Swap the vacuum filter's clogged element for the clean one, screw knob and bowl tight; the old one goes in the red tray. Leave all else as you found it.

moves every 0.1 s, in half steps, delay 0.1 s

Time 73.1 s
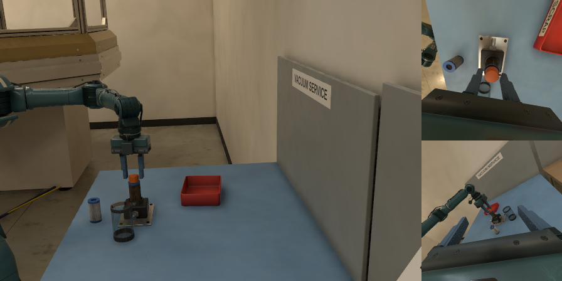C515 R362574503591508541535540415110e264627480 L434612567500600500592500462039e394558630

L500500500500616500500e501498498
L500500500500616500500
L500498500500616500500
L500500500500616500500e500496500
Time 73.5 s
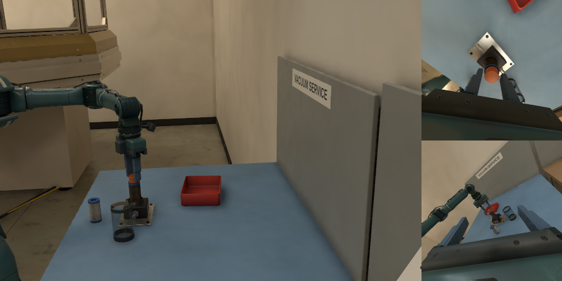C515 R362574503591508541535540415110e264628479 L434612567500600500543500410039e394558630

Re504504498 L500500500500616500500
L500500500500616500500e501498498
L500502500500608500481
L500498500498570499500
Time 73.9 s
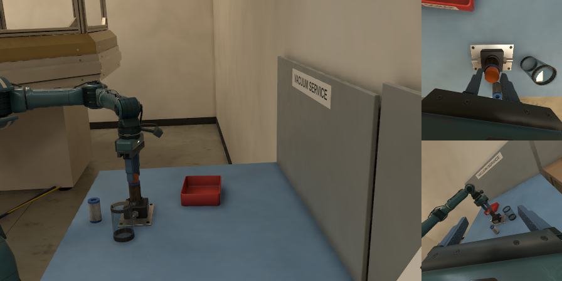C515 R362574503591508541535540415110e265628479 L434612566500600500457500410034e394558630

L500500500
L500500500500504500500
hold
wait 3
L500500500500454500500
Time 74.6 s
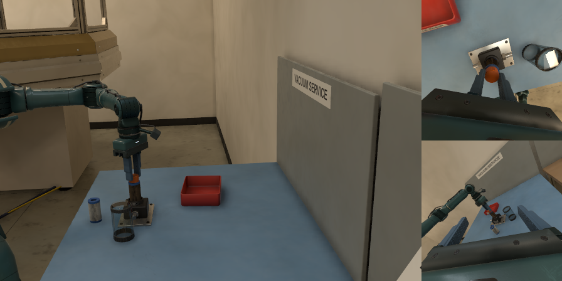C515 R362574503591508541535540415110e265628479 L434612567501600500453500412029e394558630

L500500500500406500500e502496497
L500500500500386500500
L500500500500386500500
L500500500500384500500
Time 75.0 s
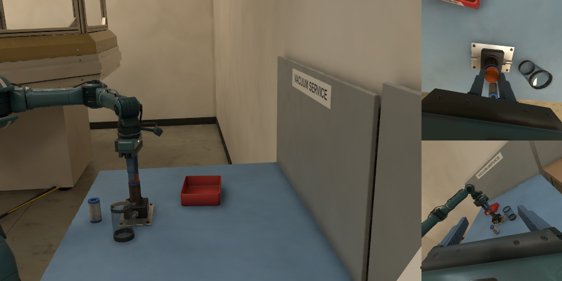C515 R362574503591508541535540415110e265628479 L434612567500600500524500403029e394558630

L500500500500384500500e501498498
L500500500500384500500
L500500500500384500500
L500500500500384500500e501500498
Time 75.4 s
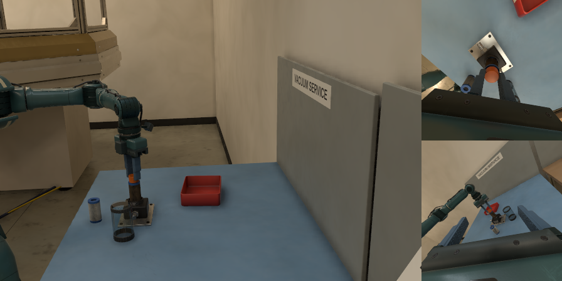C515 R362574503591508541535540415110e265628479 L434612566500600500583500444029e394558630

L500500500500384500500
L500500500500384500500
L500500500500384500500e501500498
L500500500500384500500
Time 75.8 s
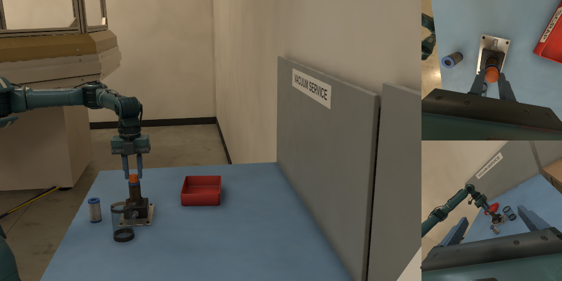C515 R362574503591508541535540415110e265628479 L434612566500600500597500523029e394558630

L500500500500382500500
L500500500500382500500e501498498
L500500500500384500500
L500500500500384500500
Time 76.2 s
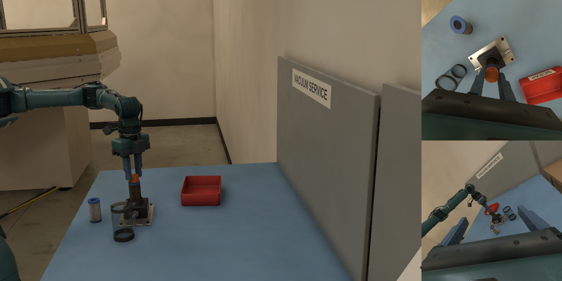C515 R362574503591508541535540415110e265628479 L434612566500600500547500588029e394558630

L500500500500384500500
L500500500500384500500e501498498
L500500500500384500500
L500500500500384500500
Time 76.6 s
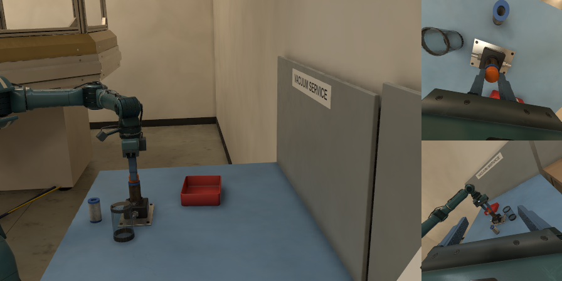C515 R362574503591508541535540415110e264627480 L434612567500600500466500594029e394558630

L500500500500384500500e501500498
L500500500500384500500
L500500500500384500500
L500500500500382500500e502500497
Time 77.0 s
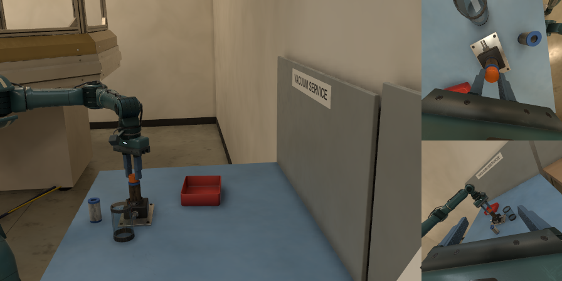C515 R362574503591508541535540415110e264627480 L434612567500600500404500529029e394558630

L500500500500390500510
L500500500500430500500
L500500500500480500500
L500500500502542501500
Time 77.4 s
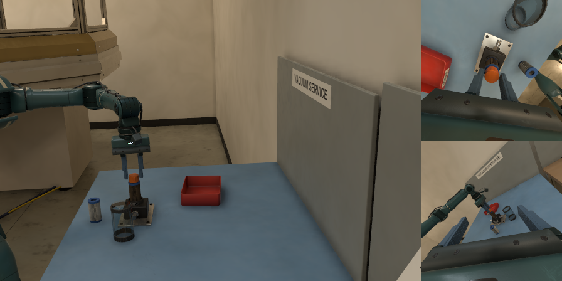C515 R362574503591508541535540415110e265628479 L434612567500600500403500477039e394558630

L500500500500590500500e502494497
L500500500500612500500
L500498500500616500500
L500500500500616500500
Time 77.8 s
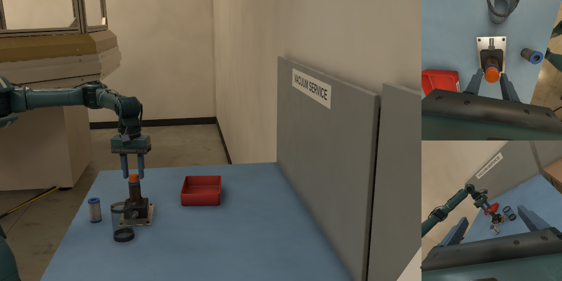C515 R362574503591508541535540415110e265628479 L434612567500600500408500538039e394558630

L500500500500616500500e501498498
L500500500500616500500
L500500500500616500500
L500502500500616500500
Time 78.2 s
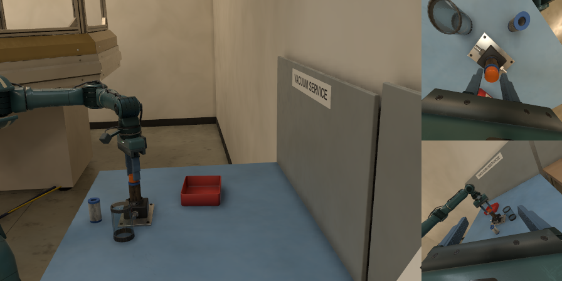C515 R362574503591508541535540415110e265628479 L434612566501600500467500594039e394558630

L500500500500616500500e501496498
Re503502500 L500500500500616500500
L500498500500616500500
L500500500502616501500e500496500
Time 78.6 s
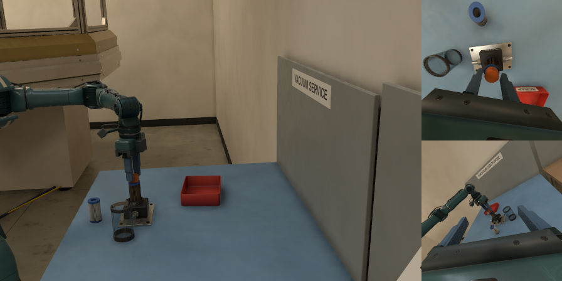C515 R362574503591508541535540415110e265628479 L434612566501600500548500588039e394558630

L500500500502616501500
L500500500500616500500
L500500500500616500500
L500500500500616500500e501498498
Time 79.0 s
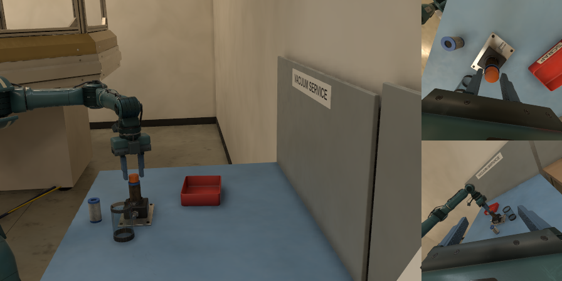C515 R362574503591508541535540415110e265628479 L434612566500600500597500524039e394558630

L500500500500616500500
L500500500500616500500
L500500500500616500500e501498498
L500500500500616500500
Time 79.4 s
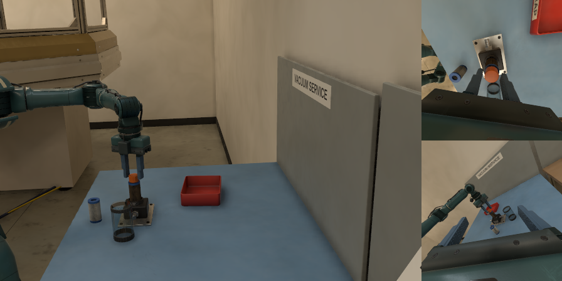C515 R362574503591508541535540415110e265628479 L434612567500600500582500443039e394558630

L500500500500616500500
L500500500500616500500
L500500500500616500500e501498498
L500500500500616500500
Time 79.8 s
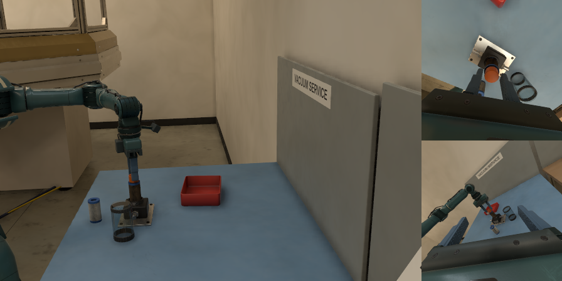C515 R362574503591508541535540415110e265628479 L434612566500600500514500401039e394558630

L500500500500608500481
L499502502500570500500
L500500500500528500500
L500500500
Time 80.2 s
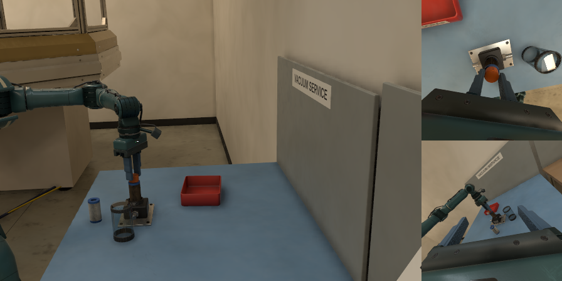C515 R362574503591508541535540415110e265628480 L434612567501600500453500412029e394558630

hold
hold
L500500500500452500500e501494498
L500500500500406500500
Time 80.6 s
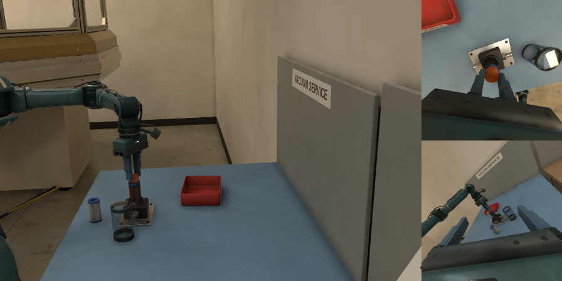C515 R362574503591508541535540415110e265628480 L434612567500600500463500407028e394558630

L500500500500386500500
L500500500500384500500e501500498
L500500500500384500500
L500500500500384500500
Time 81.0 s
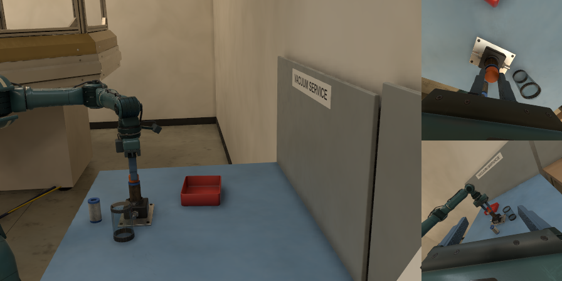C515 R362574503591508541535540415110e264628480 L434612567500600500553500415028e394557630

Re501500498 L500500500500384500500e500498500
L500500500500384500500
L500500500500384500500
L500500500500384500500
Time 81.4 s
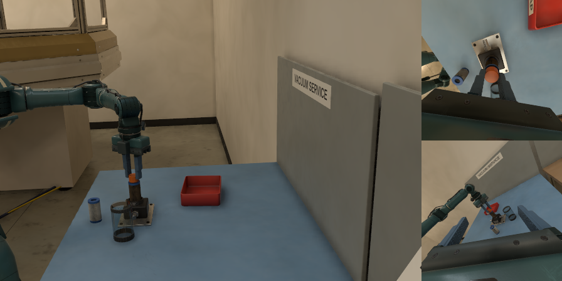C515 R362574503591508541535540415110e265628479 L434612567500600500596500472028e394558630

Re501500498 L500500500500384500500e500496500
L500500500500384500500
L500500500500382500500
L500500500500384500500
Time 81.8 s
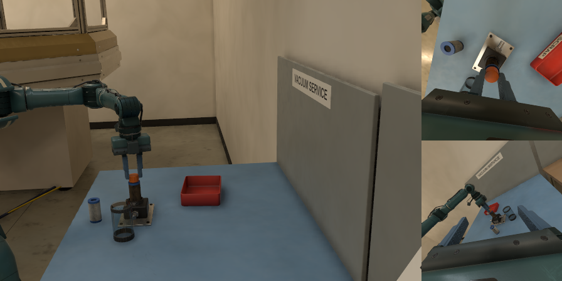C515 R362574503591508541535540415110e265628479 L434612567500600500585500553028e394558630

L500500500500384500500e501500498
L500500500500384500500
L500500500500384500500
L500500500500384500500e501498498
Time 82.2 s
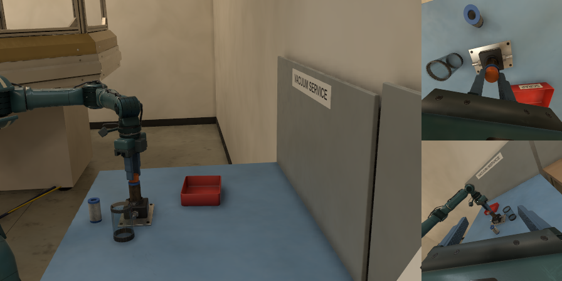C515 R362574503591508541535540415110e265628479 L434612567500600500518500598028e394558630

L500500500502384501500
L500500500500384500500
L500500500500382500500
L500500500502382501500e501496498
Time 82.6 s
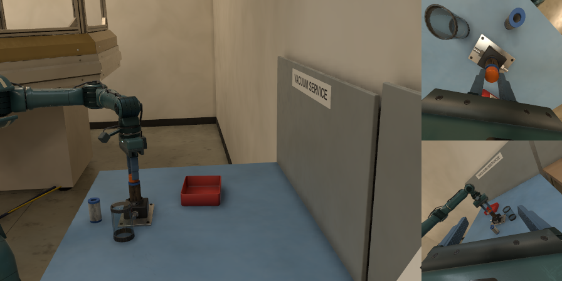C515 R362574503591508541535540415110e264627479 L434612567500600500431500572028e394558630

L500500500502384501500
L500500500502384501500
L500500500502384501500
L500500500500390500511e501498498
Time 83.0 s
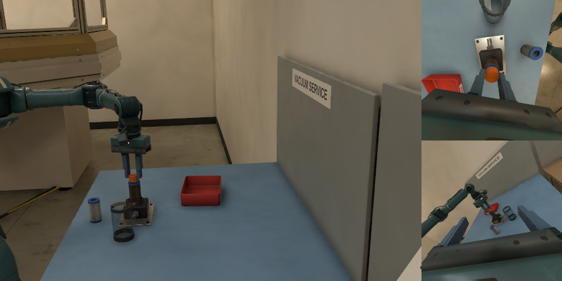C515 R362574503591508541535540415110e265628479 L434612567500600500400500498028e394558630

L500500500500430500500
L500500500500480500500
L500500500502542501500
L500500500502588501500
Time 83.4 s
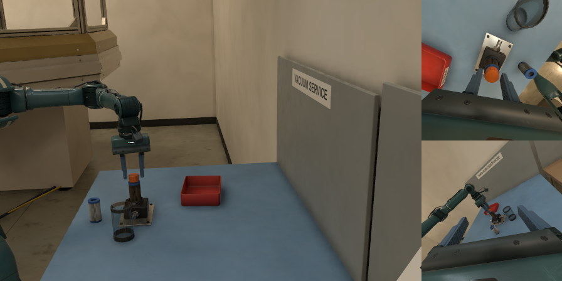C515 R362574503591508541535540415110e265628479 L434612567501600500401501489039e394558630

L500500500500612500500
L500500500500616500500e500498500
L500500500500616500500
L500500500500616500500
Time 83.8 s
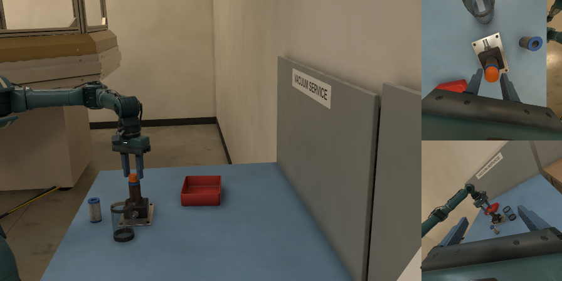C515 R362574503591508541535540415110e264627479 L434611567501600500424500565039e394558630

L500500500499616502500e501498498
Re507506500 L500500500500616500500
L500500500500616500500e501496498
L500500500500616500500
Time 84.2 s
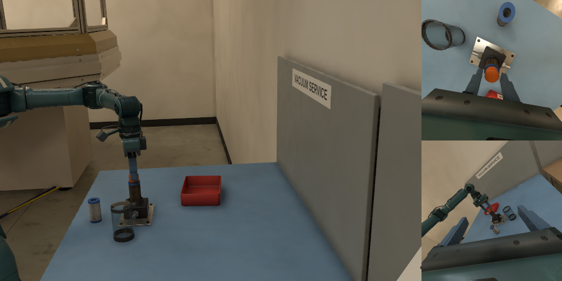C515 R362574503591509541535540415110e265628480 L434612567500600500497500600039e394558630

L500498500500616500500
L499502502500616500500
L500500500500616500500e501498498
L500500500500616500500
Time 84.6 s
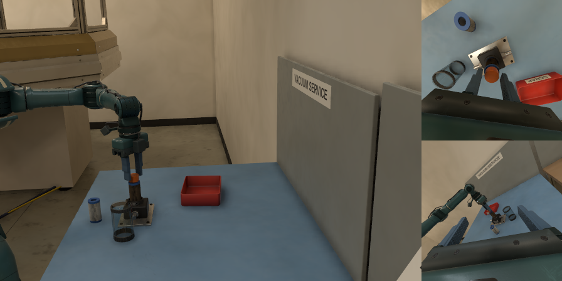C515 R362574503591508541535540415110e265628480 L434612567500600500572500569039e394558630

L500498500500616500500
L500500500500616500500e501496498
L502500501500616500500
L500500500500618500500
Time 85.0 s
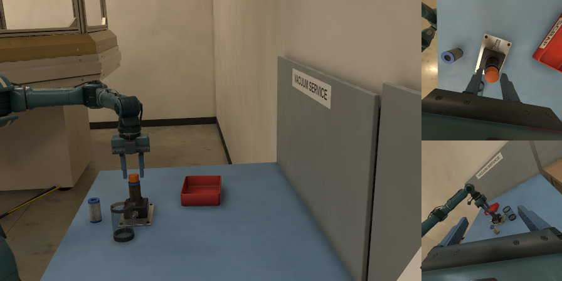C515 R362574503591508541535540415110e264627480 L434611567500600500600500493039e394557630

L500502500500618500500
L500500500500616500500e501498498
L500500500500616500500
L500498500500616500500
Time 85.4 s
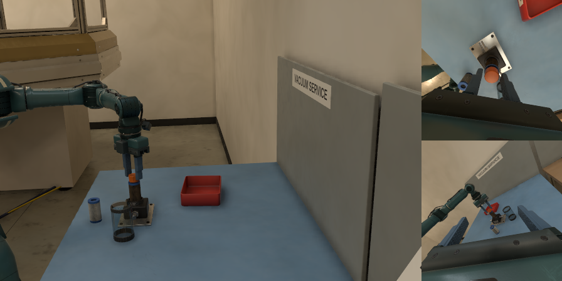C515 R362574503591508541535540415110e265628480 L434611567500600500553500415039e394557630

L500500500500616500500e500498500
L500500500500608500480
L500500500500570500500
L500502500500528500500
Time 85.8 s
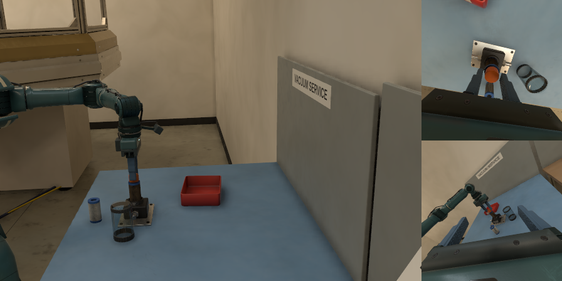C515 R362574503591508541535540415110e264627480 L434611567500600500493500400029e394557630

hold
L500500500
hold
hold
L500500500500454500500
